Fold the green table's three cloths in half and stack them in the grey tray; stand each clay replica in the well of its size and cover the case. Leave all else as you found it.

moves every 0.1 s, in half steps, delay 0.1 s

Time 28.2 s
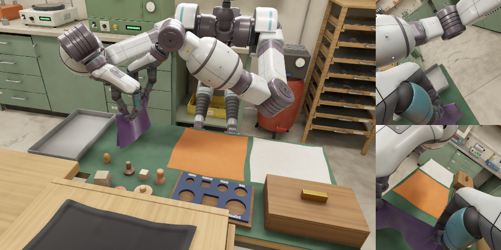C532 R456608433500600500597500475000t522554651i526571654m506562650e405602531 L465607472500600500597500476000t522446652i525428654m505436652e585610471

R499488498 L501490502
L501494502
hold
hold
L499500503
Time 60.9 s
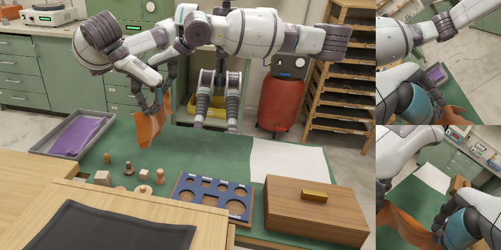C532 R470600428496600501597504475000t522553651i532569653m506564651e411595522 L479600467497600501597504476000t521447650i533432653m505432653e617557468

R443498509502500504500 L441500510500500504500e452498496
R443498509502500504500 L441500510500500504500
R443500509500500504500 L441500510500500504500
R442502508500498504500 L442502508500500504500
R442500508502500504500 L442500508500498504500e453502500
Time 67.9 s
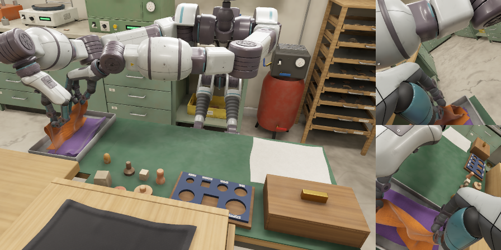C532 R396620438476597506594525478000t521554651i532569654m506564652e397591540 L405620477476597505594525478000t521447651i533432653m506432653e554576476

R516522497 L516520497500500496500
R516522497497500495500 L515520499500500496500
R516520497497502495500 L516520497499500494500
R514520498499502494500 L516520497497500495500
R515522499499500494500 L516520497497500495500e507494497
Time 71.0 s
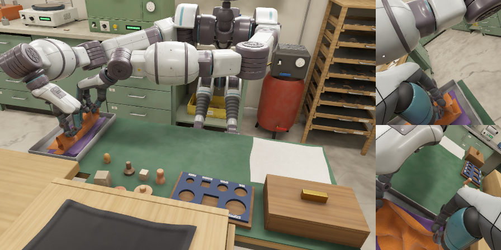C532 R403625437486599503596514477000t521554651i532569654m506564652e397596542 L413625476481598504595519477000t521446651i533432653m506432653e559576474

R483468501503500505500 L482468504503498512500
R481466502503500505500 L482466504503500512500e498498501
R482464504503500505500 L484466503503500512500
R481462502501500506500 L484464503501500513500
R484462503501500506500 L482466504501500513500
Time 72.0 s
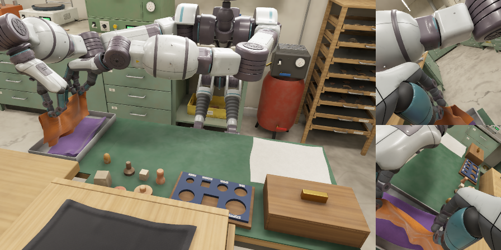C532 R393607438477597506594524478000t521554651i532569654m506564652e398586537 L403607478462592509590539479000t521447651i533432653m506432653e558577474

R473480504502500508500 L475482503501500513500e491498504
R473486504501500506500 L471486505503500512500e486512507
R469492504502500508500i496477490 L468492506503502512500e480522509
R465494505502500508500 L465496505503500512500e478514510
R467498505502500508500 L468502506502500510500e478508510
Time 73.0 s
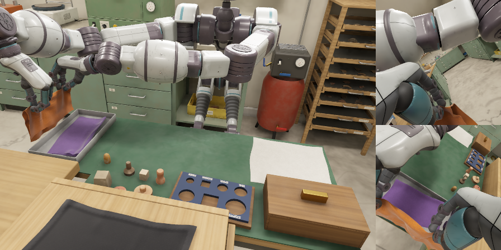C532 R380606440467594508592534478000t522555651i539566654m506565652e398582537 L390606480449585512583552480000t521447651i533432653m506432653e550581478

R498504501m500492496 L498504501
hold
R500500500i496477489 L500500500
Ri498476489
hold
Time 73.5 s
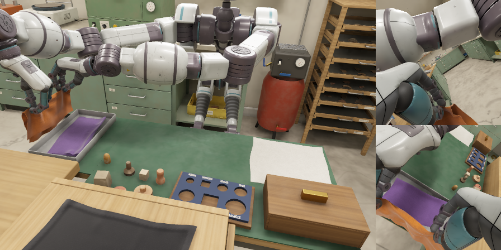C532 R380607441467594508591534478000t521555651i535567654m505565652e398582537 L389607480449585512583553480000t521447651i533432653m506432653e549582478

hold
hold
Rm502492497
hold
hold
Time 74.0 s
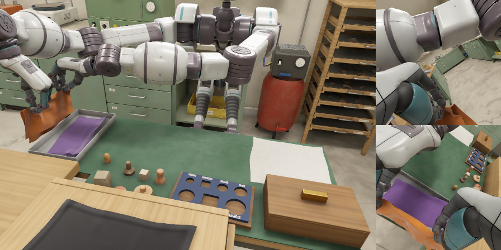C532 R380607441467594508591534478000t520556651i529568654m506565652e398582537 L389607480449585512583553480000t521447651i533432653m506432653e549582478

hold
hold
hold
hold
hold
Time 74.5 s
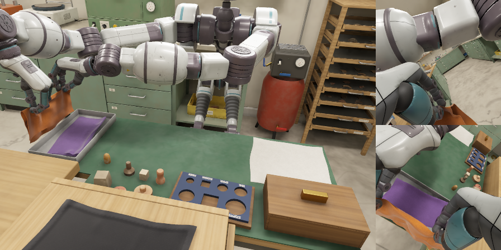C532 R380607441467594508591534478000t520556651i529568654m506565652e398582537 L389607480449585512583553480000t521447651i533432653m506432653e550582478

hold
hold
hold
hold
hold
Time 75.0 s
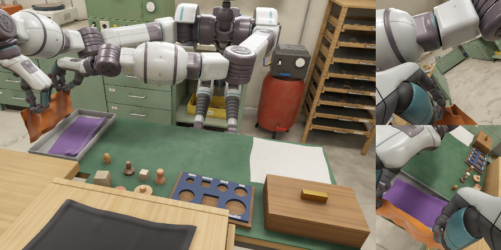C532 R380607441467594508591534478000t520556651i529568654m506565652e398582537 L389607480449585512583553480000t521447651i533432653m506432653e550582478

hold
hold
hold
hold
hold
hold
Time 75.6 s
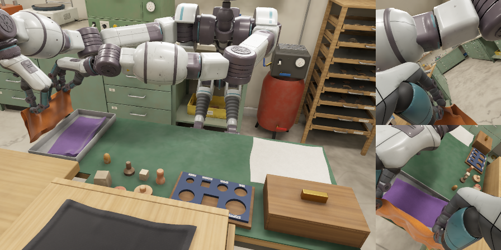C532 R380607441467594508591534478000t520556651i529568654m506565652e398582537 L389607480449585512583553480000t521447651i533432653m506432653e550582478

hold
R502502499 L500502500
R502506499 L502506499
R504510498 L504510498
R506514499498498501500 L505514497
R511518499 L507518497
R513518499 L510520498
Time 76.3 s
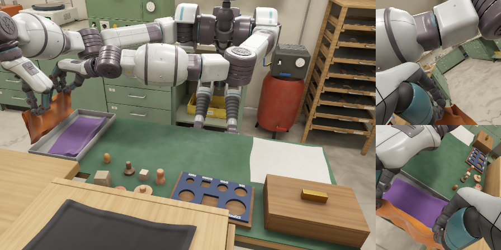C532 R381609440466594507591534479000t520556651i529568654m506565652e397584538 L390609479449585512583553480000t521447651i533432653m506432653e551584478

R518516496e497504504 L516518497499498498500
R522516496499500498500 L521516497
R525514497 L527510496498500496500
R527514496 L529512495499500494500e524488489
R526514494500500496500 L527512496499500494500e522484490
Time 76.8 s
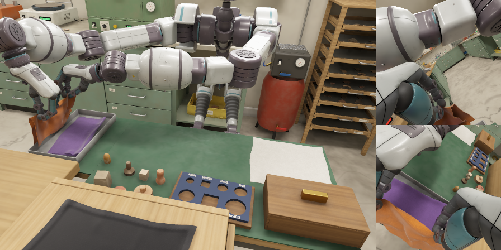C532 R386613439467594507592534479000t520556651i529568654m506565652e397586539 L395613478450586511584551481000t521447651i533432653m506432653e556583475

R527514496 L526514494499500494500e520490491
R525514497498500496500 L524516495499502494500e519492493
R522518496498500496500 L522516496499502494500e513492494
R521518497 L522516496499500494500e514490493
R522520496500500496500 L522518496498500492500e513492494
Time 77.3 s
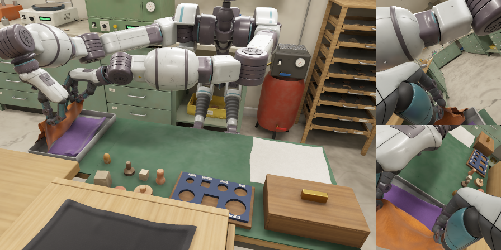C532 R393617438470595507593531478000t520556651i529568654m506565652e397590540 L402617477455589510586546480000t521447651i533432653m506432653e561581473

R522518496 L522520496498500492500
R522520496498500496500 L521518497499500494500
R521520497498500496500 L521518497499500494500
R521520497500500496500 L521518497498500492500
R521520497499500494500 L520518495498500492500
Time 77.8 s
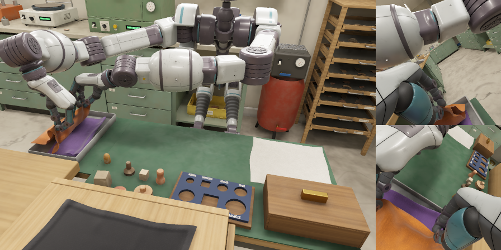C532 R398622437472596506593528478000t520556651i529568654m506565652e397593540 L407622476460591509589541479000t521447651i533432653m506432653e564579472

R521520497498500492500 L520520495498500492500
R519518498498500490500 L521520497498500490500
R519520498498500490500 L522518499498500490500
R519522498498500490500 L521518497498500490500
R519520498497500493500 L520520495498502490500
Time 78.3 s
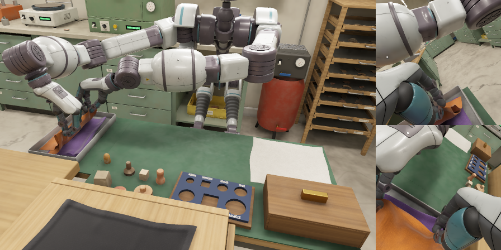C532 R404627437479598505595521478000t520555651i529568654m506565652e397597541 L413627476468594507592533479000t521447651i533432653m506432653e566577471

R519518498498500492500 L518518496498502490500e502504499
R517518499498502492500 L518516496498500490500e504510498
R514514498498502492500 L514512498498500492500e506506499
R511512499 L512510497e504500498
R506508499498500496500 L508508498498500496500e502496499
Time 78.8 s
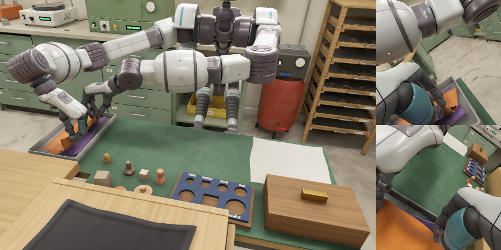C532 R408632436485599503596515477000t520555651i529568654m506565652e397600542 L418632475475597506594526477000t521446651i533432653m506432653e567578471

R504506500 L504506500e500498500
R502502499 Lm501510495e498498501
L500500500
hold
hold
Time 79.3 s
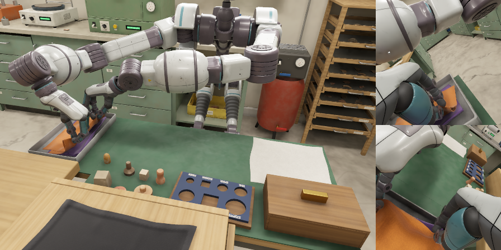C532 R409633436486599503596514476000t520555651i529568654m506565652e397600542 L419633474476597505594524477000t521446651i533432653m506432653e567578471

R498496501 L498498501
R496494500 L496494502
R492488502 L492488502
R490484502 L490484502
R487476501 L487478501
R486472502 L487472501
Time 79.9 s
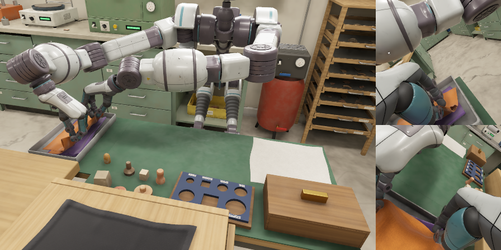C532 R408630436486599503596514476000t520555651i529568654m506565652e397599542 L417630475476597505594524477000t521446651i533432653m506432653e566577471

R486468502 L486466502
R487466501e497478495 L486466504502500499500e485478505
R489464501502500499500 L490464502
R492464502 L494464501
R498462501 L497462499
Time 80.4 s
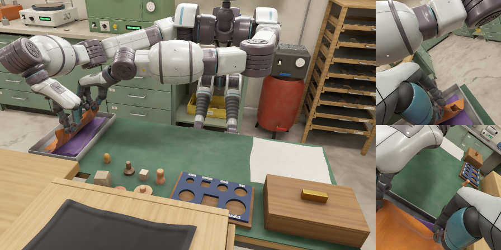C532 R404621437487599504596514477000t520555651i529568654m506565652e397594541 L414622475477597506594524477000t521446651i533432653m506432653e563572472

R500460500 L500460500499500498500
R503458501 L501458502e497466504
R503456501 L502456504499500498500
R504458503 L504456503499500498500
R505460502 L504460503500500496500
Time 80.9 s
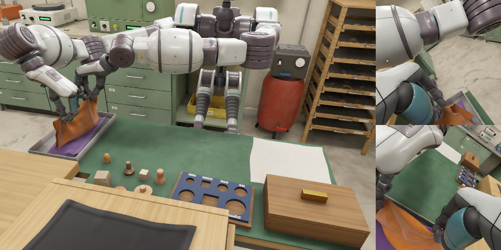C532 R404611437487599504596514477000t520555651i529568654m506565652e398590539 L414611476478597505595523477000t521446651i533432653m506432653e562565473

R504466500 L503464501
R505472502 L504472503
R508480503 L508482503i496520491
R514484502501500502500 L512486503
R523488502 L522488501
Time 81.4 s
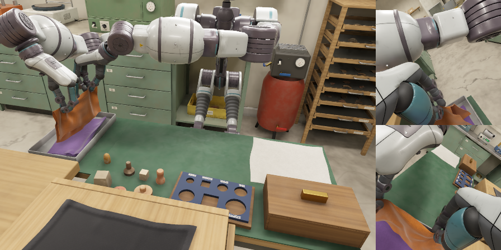C532 R406603438487599504596514477000t520555651i529568654m506565652e398588538 L416604476479598505595521477000t519446650i529431653m506432653e563561473

R529490502501500502500 L531488501e532482492
R537492503e497498504 L538490502
R543492502499500503500 L541492503
R546492503 L545494501
R547496500 L547494500
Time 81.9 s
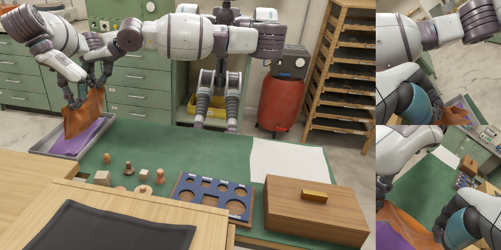C532 R415601438484599504596516477000t520555651i529568654m506565652e398588538 L424601477479598505595521477000t518446650i526431653m506432653e573558471

R544498499503500501500 L544496499
R541500498 L541498498e539490493
R541500498501500502500 L539500499
R539500499499500503500 L540502496501500502500
R540500496 L540504496502500504500
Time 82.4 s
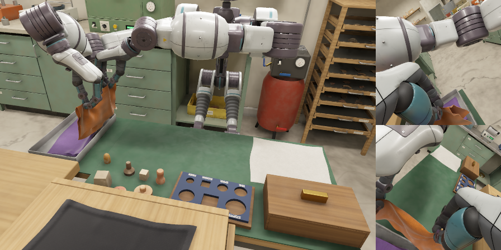C532 R426600438482598505596518477000t520555651i529568654m506565652e399589536 L435600477479598505595522477000t518446650i526431653m506432653e585557468

R542502496501500502500 L542504496503500505500
R544504495502500504500 L542504496503500505500
R542506496e508498489 L542504496502500504500e549510492
R540506496502500504500 L540504496502500504500e547508496
R539504497 L539506497502502504500e545510497
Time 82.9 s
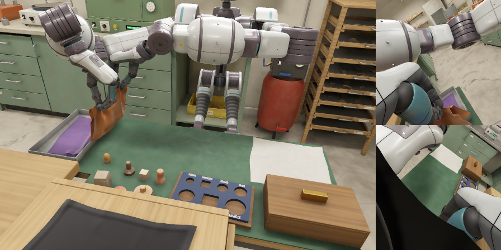C532 R437601437479598505595521477000t520555651i529568654m506565652e402589533 L446601475475597506594526478000t518447650i526431653m506432653e597560467

R539508497500500504500 L539510497502502504500
R535508495 L535508495502500504500
R531510496502500504500 L533510495502500504500
R527510496 L529510495502500504500
R524516495500500504500 L523516498502500504500
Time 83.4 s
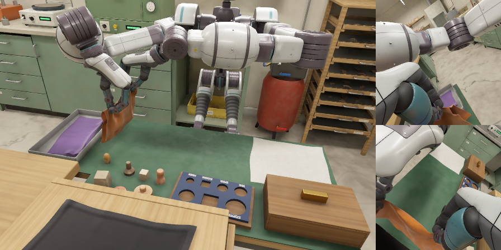C532 R446603436476597507594525477000t520555651i529568654m506565652e404590530 L455603475471595507593530478000t518447650i526431653m506432653e608565466

R521522497500498504500 L518522496503500505500
R517530499500498504500 L516532497
R514536498502500504500 L517538499502500504500e524526500
R518534496 L519534498e527522501
R523528498501500502500 L522528496499500503500e529520502
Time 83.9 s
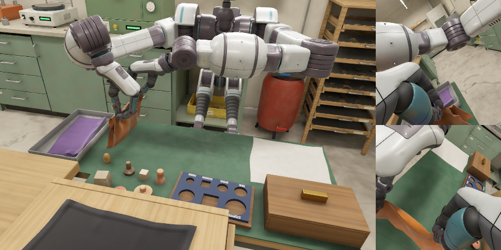C532 R450609435472596507593528478000t520555651i529568654m506565652e405593529 L459610474468594508592533478000t517447650i526431653m506432653e613570466

R529522495 L527522496e528518502
R531520496 L531520494e530514503
R531520494499500498500 L531522494e530512503
R529524495 L531524496501502497500
R527526496498500496500 L529524495500500496500
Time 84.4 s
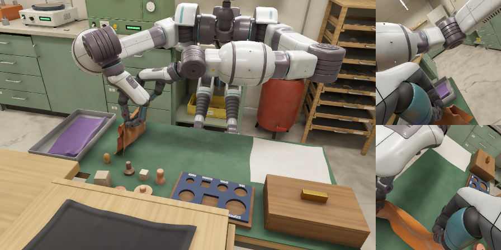C532 R458616434472596507593529478000t520555651i529568654m506565652e408596526 L467616473467594508591534478000t517447650i526431653m506432653e621575467

R527524496497500495500 L526524494499500494500
R525522497497500495500 L527524496498500492500
R525524497499500494500 L525524497498500492500
R527526496499500494500e504512498 L525524497498500492500
R527526496499500494500 L524524495499500494500
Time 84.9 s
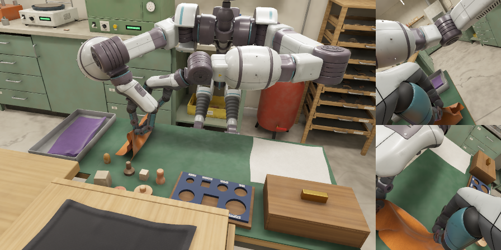C532 R465623433476597506594525477000t520555651i529568654m506565652e409601526 L474623472472596507593529478000t517447650i526431653m506432653e625576467

R527524496497500495500 L526524494499500494500e517496503
R525526497497500495500 L527526496498500492500
R525526497497500493500 L527524496498500490500
R525526497498500492500 L525524497498500490500
R526524494498500490500 L524524495498500490500
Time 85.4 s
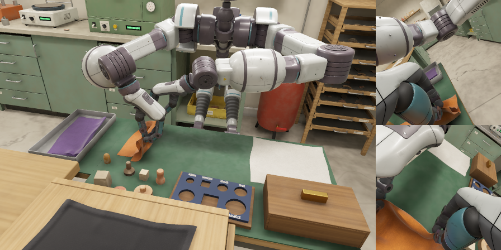C532 R472629432481598505595519477000t520555651i529568654m506565652e410605526 L481629471479598506595522478000t517447650i526431653m506432653e629575468

R526524494498500490500 L525524497498500490500
R525524497498500490500 L527524496497500488500
R525524497498500492500 L527524496497500488500e505486502
R525524497498500492500 L524522495498500490500e505486502
R522520496497500493500 L522518496498500492500i503522491e505490502
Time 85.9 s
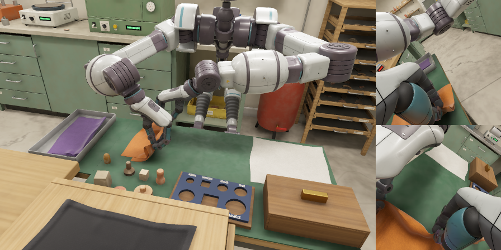C532 R478635431488599503596512477000t520555651i529568654m506564652e411609526 L487635470487599503596513477000t517446650i526431653m506432654e631574468

R519518498497500495500 L519516498498500492500e503494501
R514514498497500495500t506530485 L514514498499500494500e503494501
R511510499 L508508498498500496500t506471486i494517492e500496500
R506506499 L505506497498500496500m501511495e500498500
R502502499501500497500 Le500498500
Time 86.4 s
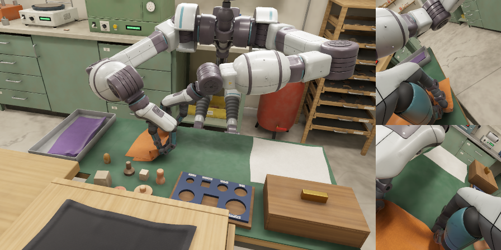C532 R483639430493600501597507476000t520555651i529568654m506564652e413613527 L492639469493600502597507477000t519445650i534435653m506431654e632572469

R500500500 Li496518492
Li496518491
hold
Li499519491m501513494
hold
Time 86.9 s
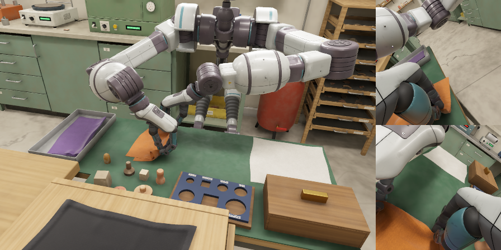C532 R483639430494600502597507476000t520555651i529568654m506564652e413613527 L492639469494600502597507477000t514445650i525433653m506429655e631571469

hold
Li494514493
Lt509472487i493511494
Rt506528486m501493496
R502500499t504515493i500487494m500499499 Li496514493m500515493
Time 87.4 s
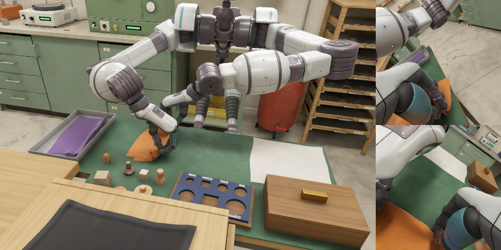C532 R483639430494600502597507476000t520555651i529568654m506564652e413613527 L492639469494600502597507477000t516443650i533438652m507429655e631571469

R504498498t502495500i501501499m500508501 Li496516492
R508498498t501483502i501509500m500513502
R510496498t501490503i501502501m500504502 Lm501516493
R511494499t501491502i500503501m500502501 Lt511472487i500518491
R510492498t500494500i500504500m500503500
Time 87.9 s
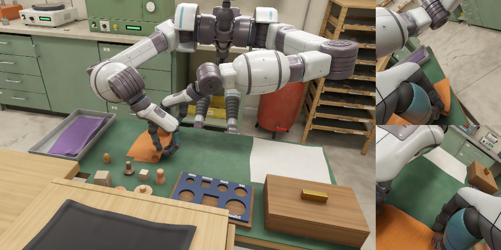C532 R484639430494600502597506476011t521543653i530574655m506575654e413613526 L492639469494600502597507477000t513443650i527436653m505428656e631572469

R508492498t500492500i500508500m500508500
R508492498t500501500i500501500m500501500 Lt510472486i493511494m501517492
R504490500t500499500i500501500m500501500
R502488499499500498500t500496500i500504500m500504500 Li494512494
R498488501498500496500t500491500i500508500m500508500 Li498515492
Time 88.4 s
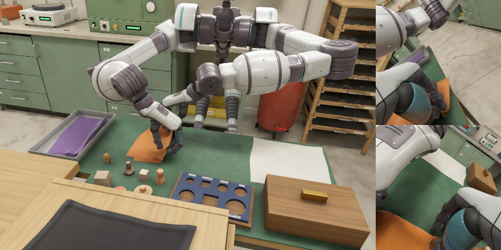C532 R486637430494600502597506476019t521538653i530578655m506578654e414612525 L492639469494600502597507477000t512442649i530439652m504428656e631571469

R498488501497500495500t500490500i500510500m500510500 Li501517492
R498488501499500494500t500489500i500511500m500511500
R500488500499500494500t500489500i500511500m500511500
R500490500t500491500i500509500m500509500
R498490501498498496500
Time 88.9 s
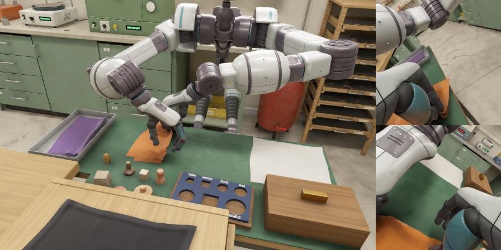C532 R486633430499600500597501476052t521522653i530595655m506595654e413613526 L492639469494600502597507477000t510442649i526438652m504427657e631572469

R498492501498498496500
R497494499
R500498500
hold
hold
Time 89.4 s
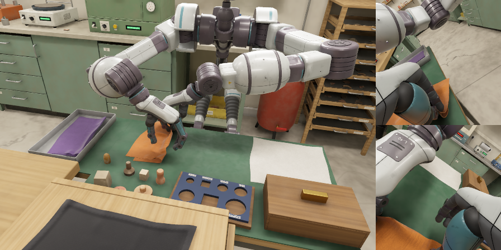C532 R486632430500600500597500477059t521518653i530598655m506598654e413613526 L492639469494600502597507477000t510442649i526438652m504427657e631572469

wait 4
R496504497t500504500i500497500m500498500
R492508497501502502500t500503500i500499500m500499500e496494502
R490514498502502504500t501510499i500495499m500497499e495494503
R488518499t500501500i500498500m500499500
R493524499502500504500t500501500
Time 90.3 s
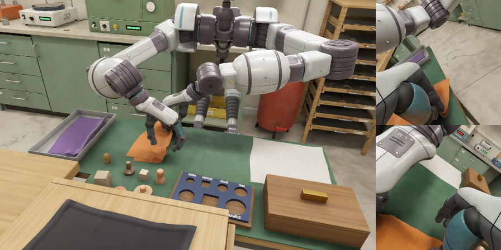C532 R485634429499600500597501476049t522525653i530594654m506596654e412612526 L492639469494600502597507477000t510442649i527438652m504427657e631572469

R493524499t500508499i500494500m500497500 L500500500
R497520499t500499500i500499500m500499500
R498514501m500498500
R500508500
hold
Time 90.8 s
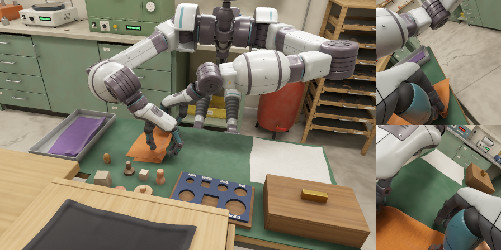C532 R483639429497600501597503476048t521524653i530593655m506594654e413614527 L492639469494600502597507477000t510442649i527438652m504427657e631572469

hold
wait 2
R500504500
R500506500
R500506500
R500506500
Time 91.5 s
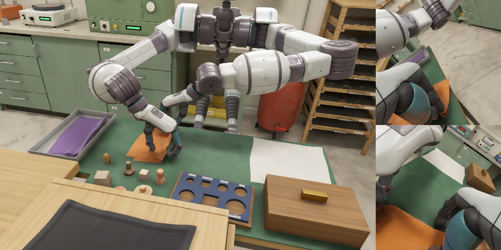C532 R483640429497600501597503476049t521523653i530593655m506593654e413614527 L492639469494600502597507477000t510442649i527438652m504427657e631572469

R500506500
R500506500
R500506500
R500506500
R500506500
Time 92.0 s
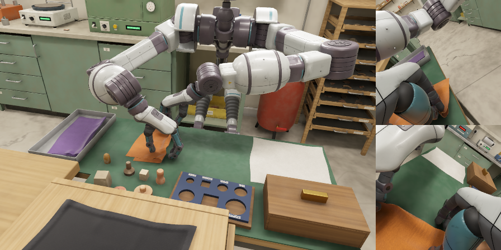C532 R483641429498600501597502476049t521523653i530593655m506593654e413615527 L492639469494600502597507477000t510442649i527438652m504427657e631572469

hold
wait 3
R500506500500500500500
Ri500501500
R498506501500500500500
hold
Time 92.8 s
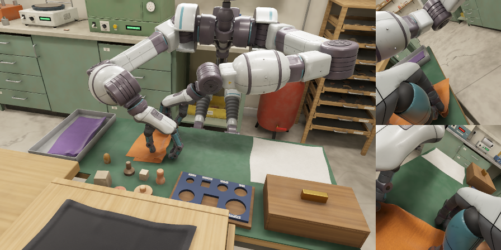C532 R483641429499600501597501476049t521523653i530593654m506593654e413615528 L492639469494600502597507477000t510442649i527438652m504427657e631572469

hold
R500506500t500504500i500497500m500499500
Rt501511499i500494500m500497500
R500508500t501517497i500489498m500495499
Rt501515497i500488498m500494499
Rt499491501i500502500m500501500
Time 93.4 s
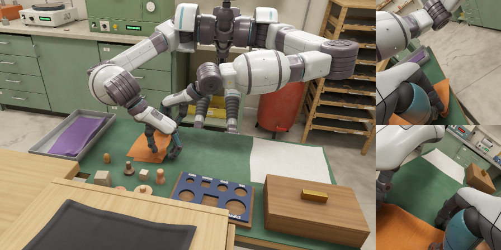C532 R484641429499600500597501476031t522537651i530587654m506589654e413616528 L492639469494600502597507477000t510442649i527438652m504427657e632572469

Rt499490502i500505501m500502501
Rt499490502i500505502m500501501
Rt500499501i500500501m500498501
Rt500501500i500502500m500500501
Rt501508499i500498500m500498500
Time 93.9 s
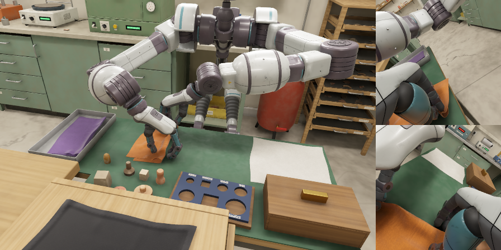C532 R483641429499600500597501476038t521529653i530586654m506589654e412616528 L492639469494600502597507477000t510442649i527438652m504427657e631572469

Rt501514497i500494499m500496499
hold
Rt501511497i500491498m500495498
Rt501509498i500491498m500496499
hold
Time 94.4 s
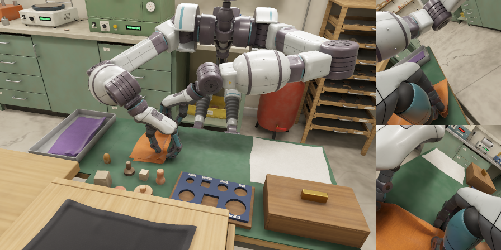C532 R484642429499600500597501476016t523545650i530580653m506583653e413616528 L492639469494600502597507477000t510442649i527438652m504427657e632572469

R498506501t500502500m500498500
Rt500498502i500499501m500499501
Rt499496502i500501501m500500501
Rt499495502
R498508501i500502501
Rt500495501i500503501m500500501
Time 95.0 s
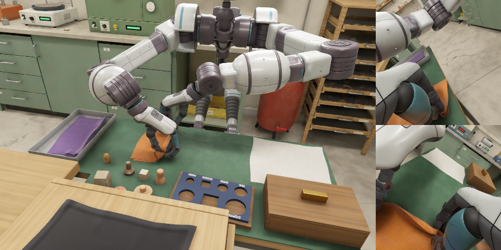C532 R484642429499600500597501476014t522544651i530577653m506581653e412616528 L492639469494600502597507477000t510442649i527438652m504427657e631572469

Rt500492502i500504502
Rt500492502
R500508500t499492502i500505502
R500508500t499493501i500506501
Rt499492501m500501501
